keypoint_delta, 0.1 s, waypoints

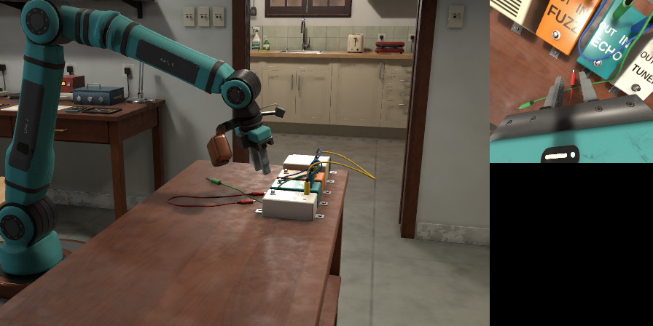R 48 373 1320, 25 96 14, 50 0 -86, 31. Camera 452, 0 26 96, 100 0 0

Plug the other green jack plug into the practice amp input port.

R471519500549486502529486493
